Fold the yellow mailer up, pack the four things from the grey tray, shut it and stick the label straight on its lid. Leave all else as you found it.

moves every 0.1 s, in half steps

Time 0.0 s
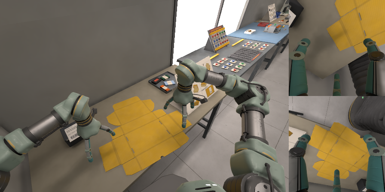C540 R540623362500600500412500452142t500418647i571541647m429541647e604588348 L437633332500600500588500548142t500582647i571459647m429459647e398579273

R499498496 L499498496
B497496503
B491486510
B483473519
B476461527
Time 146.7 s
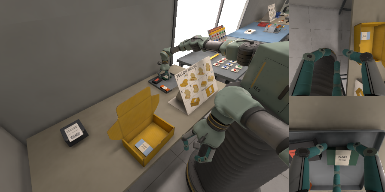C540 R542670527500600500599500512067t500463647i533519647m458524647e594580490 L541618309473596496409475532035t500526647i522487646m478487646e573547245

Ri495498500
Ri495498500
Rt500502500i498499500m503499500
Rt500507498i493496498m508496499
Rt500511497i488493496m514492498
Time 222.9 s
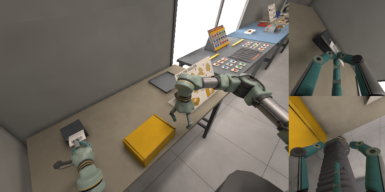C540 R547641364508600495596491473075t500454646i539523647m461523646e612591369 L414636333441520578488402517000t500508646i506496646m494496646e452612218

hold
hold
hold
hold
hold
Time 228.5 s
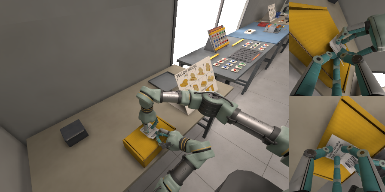C540 R498651362499600500570501428026t500480646i518511646m482511646e567598350 L511649349434542562471409530002t500510647i507495647m493495647e502656272

Rm499499500
Li501501499
Ri501499500 L501494496t500503499i503500499m498500499
Rt500498501 Lm497500499
Lt500502500i504500499
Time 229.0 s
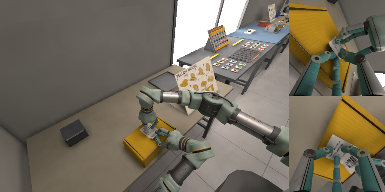C540 R498651362499600501570501428025t500480646i518511646m482510646e568598350 L511649349434542562471409530007t500513646i509494646m491494646e502655272

Ri501498501
Rm499500501 Lt500503501i506498500m496499500
Rt500497501 Li507498500m495498500
L500496498i504498501m496498501
L500496500i501499501m498499501
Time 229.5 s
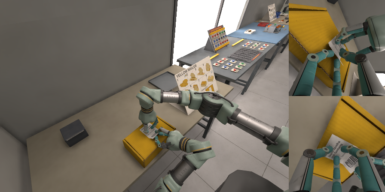C540 R498651362499600500570501428025t500479646i518510646m482509646e567598350 L511648348434542562471409530017t500516647i516492646m486492646e503655272

R502512498t500498502 Li499500501m500500501
Rm499501501
Rm499502501
Rt500497502
hold
Ri501500501
Rt500496502
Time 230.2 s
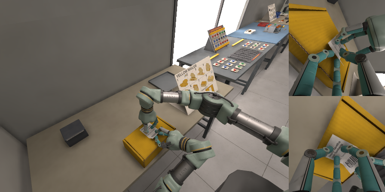C540 R498651362499600501570501428025t500480647i518510647m482510647e567598350 L511648349434542562471409530016t500516647i514492647m486492647e503655272

Ri502500501
hold
Rt500495501
L500498500
hold
Rt500495502
Ri502501501
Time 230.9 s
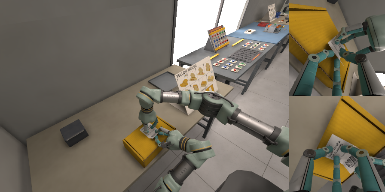C540 R498651362499600500570501428025t500479646i518510647m482510647e567598350 L511648349434542562471409530016t500516647i514492647m486492647e503655272

Rm499502500
Ri502502501m499503500
L507498491
L519496479
L523492466500502498500
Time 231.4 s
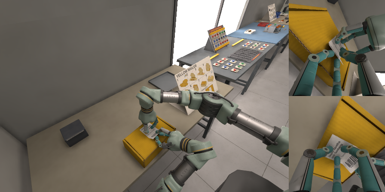C540 R498651362499600501570501428026t500480646i518510646m481512646e567598350 L512648347434542562471409530016t500516647i514492647m486492647e504656272

Rm499500501 L519486456498506498500e527540481
Rt500494503i503502501 L493478448495516497500e497532468
L458468442491526495500e450514454
L425460440490534491500t500501500m499499500e396486438
Ri502502501m499500500 L403454441488540492500e356454425
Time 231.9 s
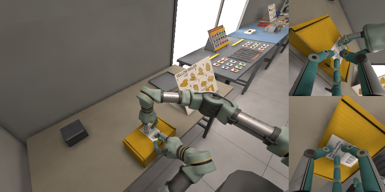C540 R498651362499600501570501428027t500480647i519511647m482512647e567598350 L507643337445547569472412538017t500516647i514492647m486492647e501662265

R502496498m499499500 L390452449488542492500t500503500i503498500m497498500e335428408
R502470498 L380452459487540494500e336414394
R512456488t500493502m500499500 L373452471487540494500t500505500i504497500m496498500e355414384
R530460471t500498500i499499500m501500500 L370450475487538494500e383424384
R549478451t500504498i498499499m501500500 L393456479491532495500e419444404
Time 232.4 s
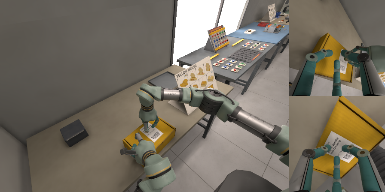C540 R499647361500600500570500428032t500474649i520512647m481511647e569595351 L486636331466556576480417552026t500521647i518489647m482490647e471647245

R559494441t500505498 L433468487
R554508448
R539518465 L494492499500504500500
R523528480t500501500 L500496500
R511532490
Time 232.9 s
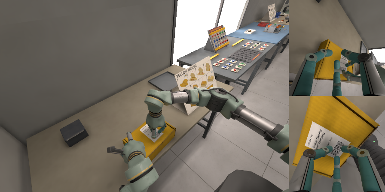C540 R508649352500600500570500429027t500479647i519511646m482511647e577598357 L477633329473557577484418555028t500522647i519489647m481489647e465642237

R505528493
R504518497
R504492499
R504462499
R518438511t500497500i502501500m498501500
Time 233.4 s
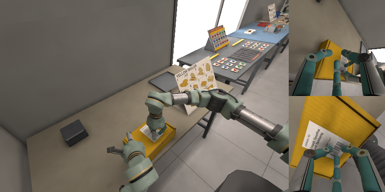C540 R508649352500600500570500429027t500479647i519511646m482511647e578600357 L477633329473557577484418555028t500522647i519489647m481489647e465642237

R542420534
R570420553t500496500i504502500m496502500
R586422565t500497500
R593424570t500496500i504502500m496502500
R593424572m497502500e579458525
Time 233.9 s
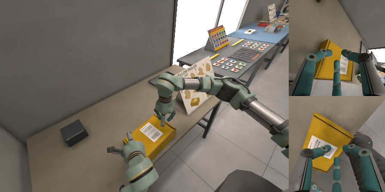C540 R521634363500600500570500428037t500473647i523513646m477513647e589589362 L477633329473557577484418555028t500522647i519489647m481489647e465642237

R579436558e564464518
R551458536t500499500
hold
hold
hold
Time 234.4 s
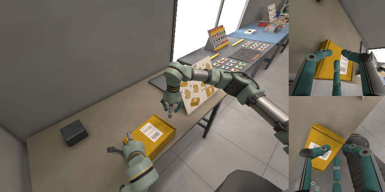C540 R529628369500600500570500429040t500472647i524514647m476514647e598584365 L477633329473557577484418555028t500522647i519489647m481489647e465643237

hold
hold
hold
R504498499 L504496497
L504496497
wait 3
R504484501t500497500i502501500m498501500 L495482495t500502500i503499500m498499500
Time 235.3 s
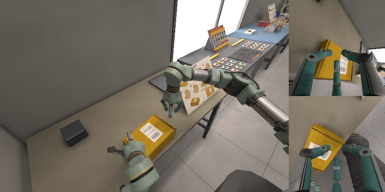C540 R529628369500600500570500429040t500472647i524514647m476514647e598584365 L477633329473557577484418555028t500522647i519489647m481489647e465642237

R507472503t500496500i504502500m497502500 L488468492t500503500i503498500m497498500
R507460503t500496500i504502500m496502500 L482456491t500504500i504498500m496497500
R509458503t500497500i503502500m497502500 L480454489m497498500
R509458503t500496500i504502500m496502500 L480454489t500505500i504498500m496498500
R509458505i503502500m497502500 L478452489t500503500
